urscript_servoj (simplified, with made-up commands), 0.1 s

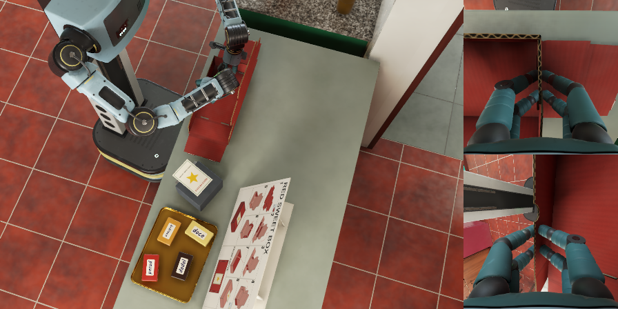R joints 56 12 -78 77 84 -98 54, 357 0 59, -49 4 -87, 86 17 -47, 0, tips 18 -10 130, 19 3 129, -19 4 129, -19 -8 131. L joints 27 37 -50 105 49 -97 -32, 393 166 20, -9 -1 -100, -16 99 0, 0, tips 18 6 130, 19 -7 131, -19 -5 130, -19 8 130. Torso joints 757. Base. Camera 835 -701 1685, -16 31 -94, 89 45 0
right: servoj([0.9831, 0.2061, -1.3567, 1.3425, 1.4624, -1.7086, 0.9488])
right: rq_move(255)
right: set_thumb([0.018, -0.010, 0.130])
right: set_index([0.019, 0.003, 0.129])
right: set_middle([-0.019, 0.004, 0.129])
right: set_ring([-0.019, -0.008, 0.131])
left: servoj([0.4767, 0.6485, -0.8656, 1.8413, 0.8476, -1.6986, -0.5576])
left: rq_move(255)
left: set_thumb([0.018, 0.006, 0.130])
left: set_index([0.019, -0.007, 0.131])
left: set_middle([-0.019, -0.005, 0.130])
left: set_ring([-0.019, 0.008, 0.130])
set_torso([0.757])
set_base([0.000, 0.000, 0.0000])

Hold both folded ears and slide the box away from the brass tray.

right: servoj([0.9852, 0.0698, -1.3838, 1.2428, 1.4536, -1.6849, 0.9928])
right: rq_move(254)
right: set_thumb([0.018, 0.018, 0.111])
right: set_index([0.019, -0.019, 0.117])
right: set_middle([-0.019, -0.020, 0.117])
right: set_ring([-0.019, 0.031, 0.097])
left: servoj([0.4117, 0.7882, -0.8043, 1.9053, 0.9088, -1.6583, -0.6127])
left: set_thumb([0.018, -0.017, 0.116])
left: set_index([0.019, 0.027, 0.105])
left: set_middle([-0.019, 0.027, 0.106])
left: set_ring([-0.019, -0.024, 0.107])
set_base([0.000, 0.000, 0.0003])
